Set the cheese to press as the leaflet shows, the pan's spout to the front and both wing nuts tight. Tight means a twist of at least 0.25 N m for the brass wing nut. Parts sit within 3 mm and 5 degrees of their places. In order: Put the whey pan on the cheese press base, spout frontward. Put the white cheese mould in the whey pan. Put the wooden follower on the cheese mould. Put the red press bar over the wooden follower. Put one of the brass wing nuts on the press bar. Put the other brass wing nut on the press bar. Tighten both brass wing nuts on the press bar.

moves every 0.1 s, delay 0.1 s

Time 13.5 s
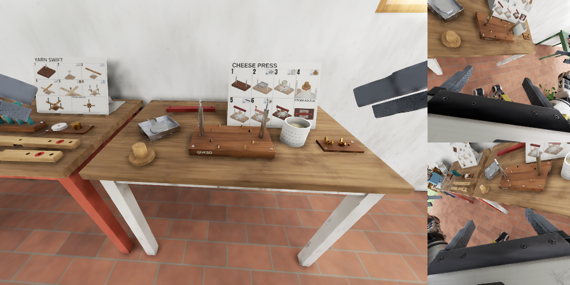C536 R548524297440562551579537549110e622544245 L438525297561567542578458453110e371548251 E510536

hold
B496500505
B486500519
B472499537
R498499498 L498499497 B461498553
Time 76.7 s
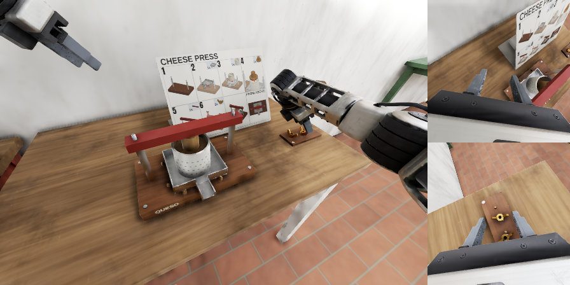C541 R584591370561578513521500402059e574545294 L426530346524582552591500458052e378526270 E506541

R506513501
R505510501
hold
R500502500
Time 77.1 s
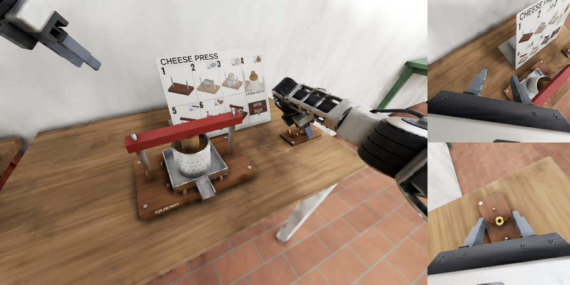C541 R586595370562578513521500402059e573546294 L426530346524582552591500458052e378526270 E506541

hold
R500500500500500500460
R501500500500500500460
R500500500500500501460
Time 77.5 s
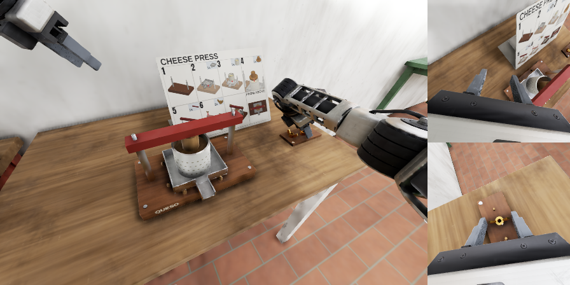C541 R586595370562578513521500402043e573547294 L426530346524582552591500458052e378526270 E506541

R500500500500500501490
R500495500500500500490
R500488500500500500490
R500482500
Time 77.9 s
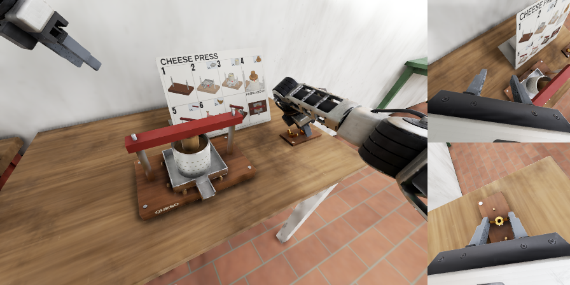C541 R586593370561578513521500402042e574545294 L426530346524582552591500458052e378526270 E506541

R500482500
R500487500
R500494500
hold
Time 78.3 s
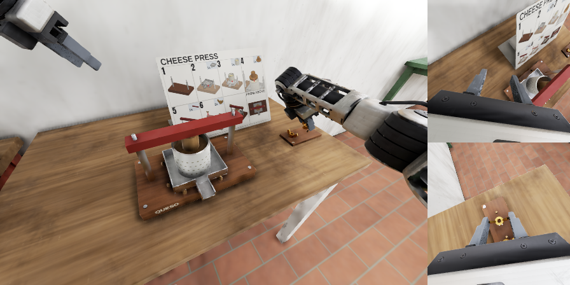C541 R586587370561578513521500402042e575543294 L426530346524582552591500458052e378526270 E506541

hold
R494492499500498499500
R487483498500494499500
R474477496500486500500
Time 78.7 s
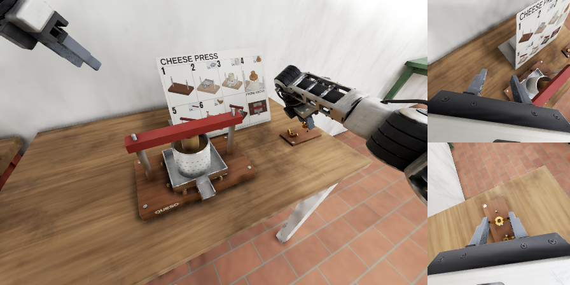C541 R583584370561578516525500403042e576542294 L426530346524582552591500458052e378526270 E506541

R463476493500480501500
R454477491500476500500
R451478490500475500500
R449479490499475500500
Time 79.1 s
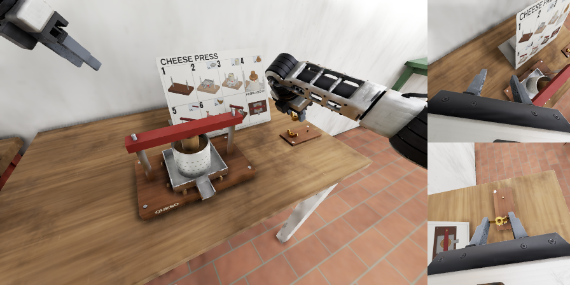C541 R565574366552578535555500417042e582539292 L426530346524582552591500458052e378526270 E506541

R449479490499475500500
R448479490500475500500
R449479489500476500500
R449480487500476500500
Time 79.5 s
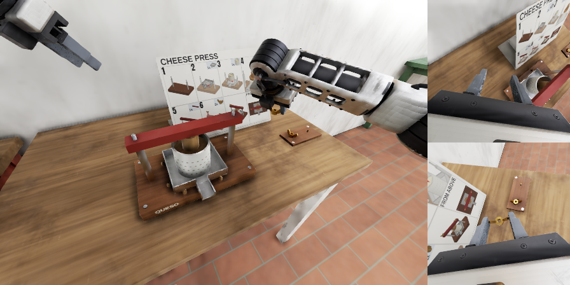C541 R544565362537578551581500442042e581535293 L426530346524582552591500458052e378526270 E506541

R448480486500476501500
R449480485500477501500
R449481483499477500500
R449483481500477500500
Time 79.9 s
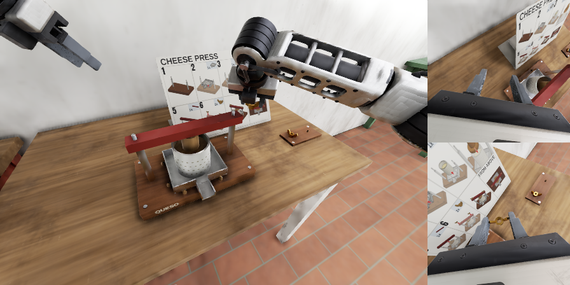C541 R522557355517578560596500473042e576531294 L426530346524582552591500458052e378526270 E506541

R449484479500477500500
R450486476500477500500
R451487474500477500500
R451490472500477501500
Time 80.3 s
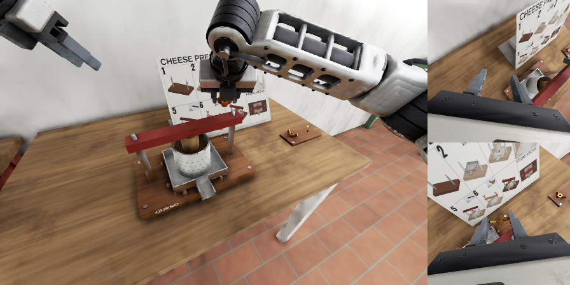C541 R500551345496578563600500506042e570528296 L426530346524582552591500458052e378526270 E506541

R451492470500477501500
R452494469500477500500
R453496468500477500500
R453498467500477500500
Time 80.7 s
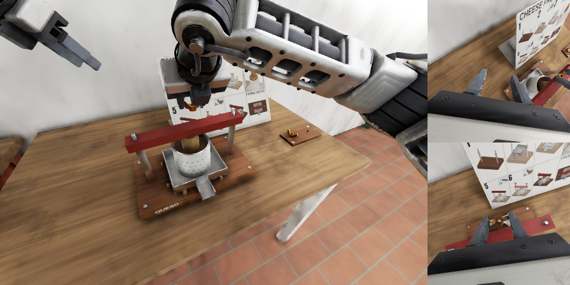C541 R480548332476578558592500539042e562527297 L426530346524582552591500458052e378526270 E506541

R454500466500477500500
R456502466500478500500
R459502469500480501500
R468502476499484501500
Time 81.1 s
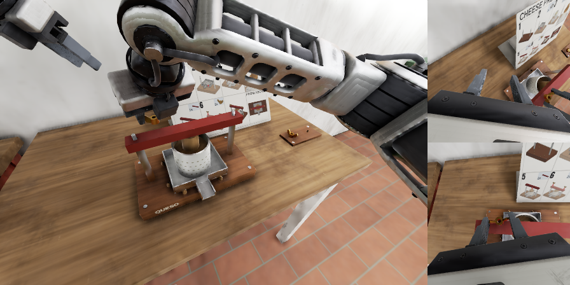C541 R461548318459578547575499566042e552528298 L426530346524582552591500458052e378526270 E506541

R479502484499489500500
R490501492500495500500
R496501497
hold
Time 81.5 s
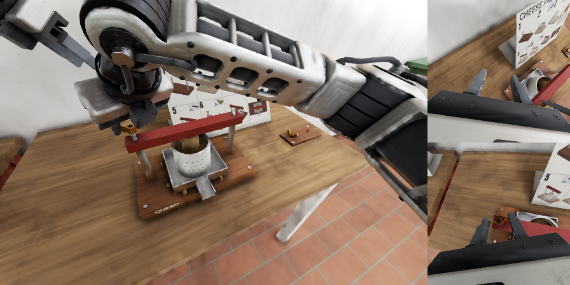C541 R455549314454578543568500573042e548529298 L426530346524582552591500458052e378526270 E506541

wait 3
R500501500
R500502499
R500503499
R500502500500499500500
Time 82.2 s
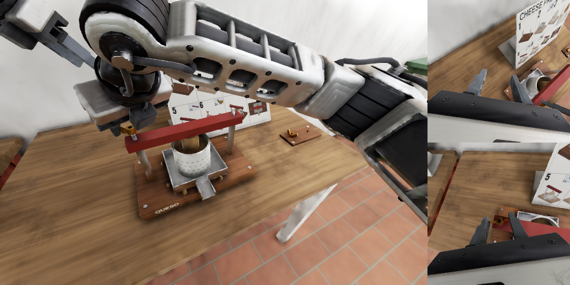C541 R455550313454578543568500573042e548529298 L426530346524582552591500458052e378526270 E506541

R500502500
R500503500
R500504500
R500503500
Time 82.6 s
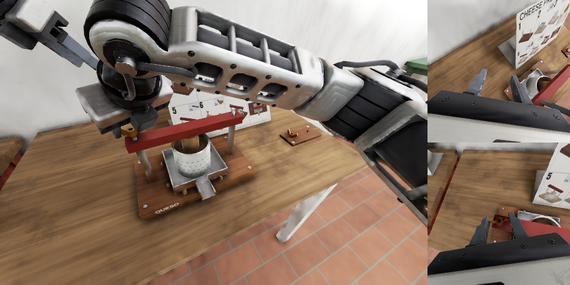C541 R455551314454578542567500574042e549530298 L426530346524582552591500458052e378526270 E506541

R500503500
hold
hold
hold
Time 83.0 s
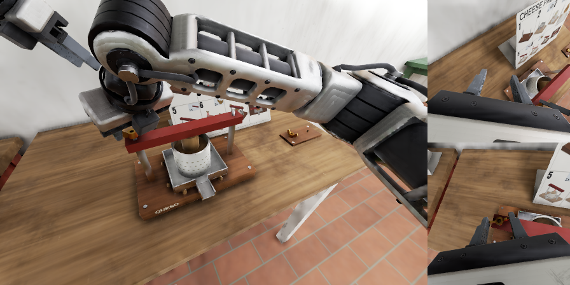C541 R455552314454578542567500574042e549530298 L426530346524582552591500458052e378526270 E506541

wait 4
R500501500500500500516
hold
hold
hold
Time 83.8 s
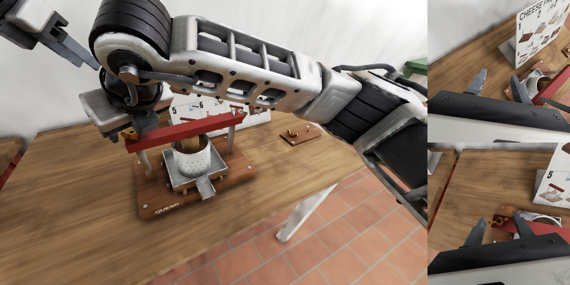C541 R455552314454578542567500574058e549530298 L426530346524582552591500458052e378526270 E506541

R501495498
R505486495
R508481495
R510483498500499499500
R517489505498495498500
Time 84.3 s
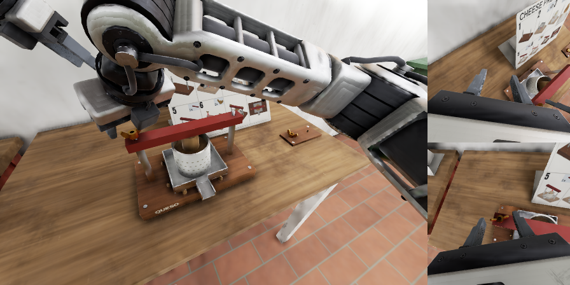C541 R457547312454578542567500574058e550527298 L426529346524582552591500458052e378526270 E506541

R528494513497490497500
R538498520496486496500 L501500500
R544501524496484494500
R547503525496483493500
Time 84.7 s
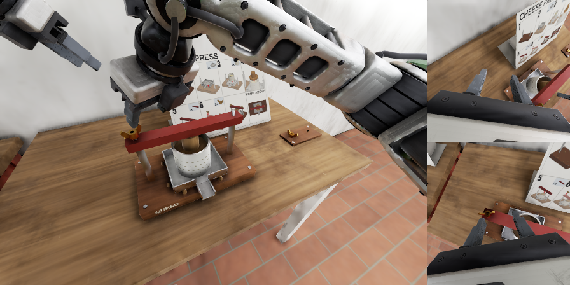C541 R470544318452582531555500584058e564530297 L426530346524582552591500458052e378526270 E506541

R549505525496482492500
R551507524497482492500
R551509523498482492500
R551511521498482492500
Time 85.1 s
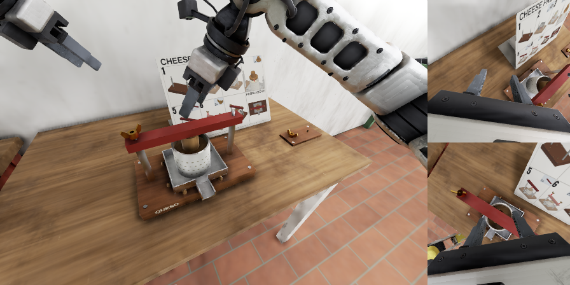C541 R491547328455588515532500595058e575532295 L426530346524582552591500458052e378526270 E506541

R551513521498483492500
R552516520499484492500
R552519519500484491500
R550522519500484491500
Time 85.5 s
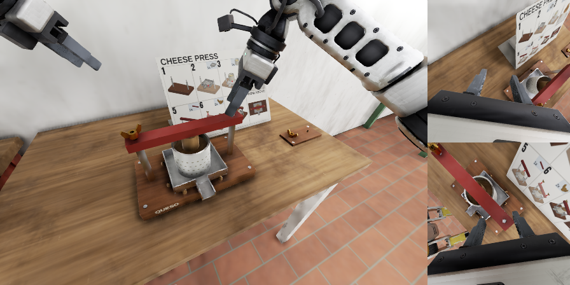C541 R513553337464593503507500600058e582533292 L426530346524582552591500458052e378526270 E506541

R549524520500484491500
R549526520501485491500e508498496 Le500500500
R547527521502485491500e507498496
R546527522502485492500
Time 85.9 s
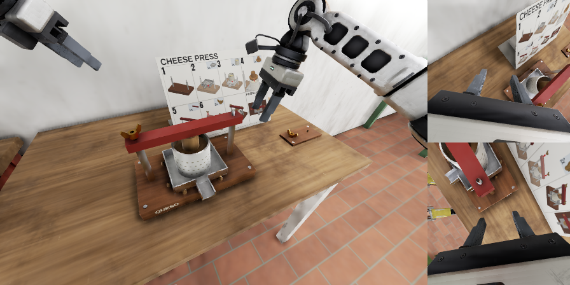C541 R534563345476597496485500599058e585533291 L426529346524582552591500458052e378526270 E506541

R545529523502485492500
R545530524503485492500
R544530525504485492500
R542529526504486492500
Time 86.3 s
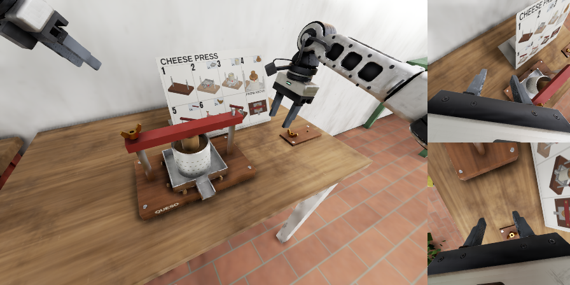C541 R554575355488599495463500593058e584535291 L426529346524582552591500458052e378526270 E506541

R540527526504486492500
R535523522504488494500
R526517516503491495500
R515511510502494497500
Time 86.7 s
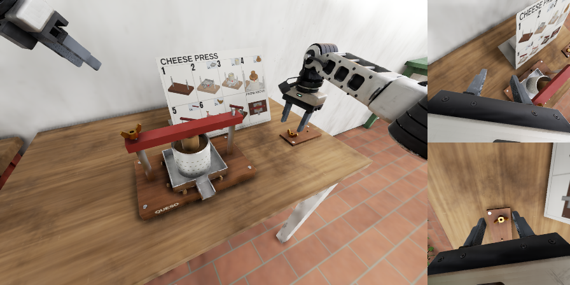C541 R570586365498600498447500585058e577536294 L426529346524582552591500458052e378526270 E506541

R506504505
hold
R500500500501500499500
R499500500
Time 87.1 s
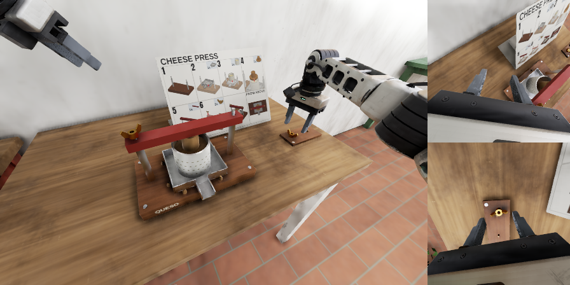C541 R573588366500600499444500583058e576536295 L426529346524582552591500458052e378526270 E506541

hold
hold
hold
R500509500500500501500
R500518501
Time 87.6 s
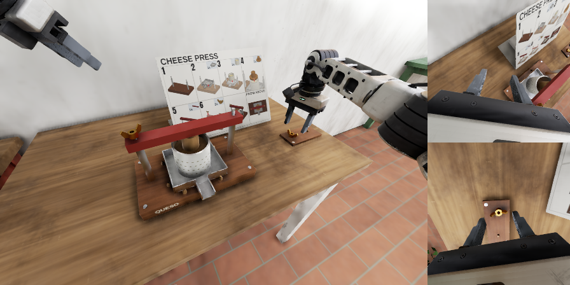C541 R572588366500600500444500583058e576537294 L426529346524582552591500458052e378526270 E506541

R500520501
R500514500
R501508499
hold
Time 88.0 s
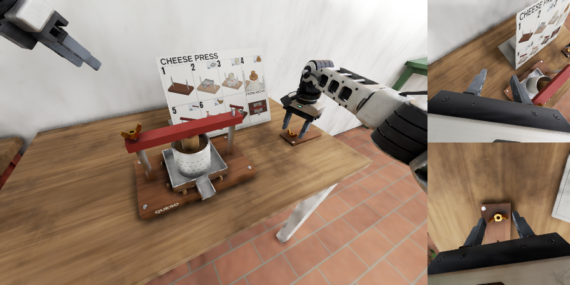C541 R572595366500600500444500583058e576540294 L426529346524582552591500458052e378526270 E506541

R500500501
R500500501500500500460
R499499500500500500460
R500499500500500500460
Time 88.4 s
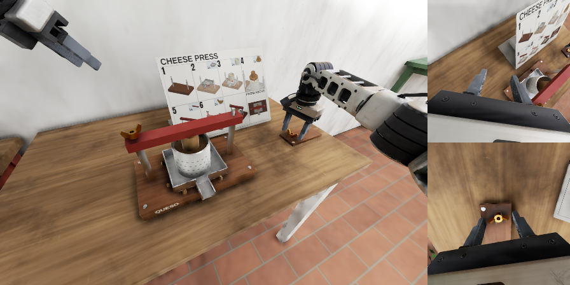C541 R573596367500600500444500583043e575540294 L426529346524582552591500458052e378526270 E506541

R500500500500500500490
R500499500500500500490
R500492500500500500490
R500484500
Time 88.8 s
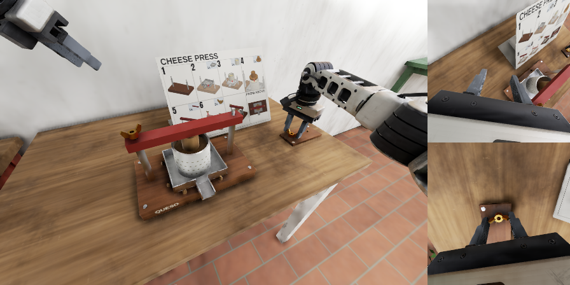C541 R572595366500600500444500583042e576539294 L426529346524582552591500458052e378526270 E506541

R500482500
R500485500
R500491500
hold
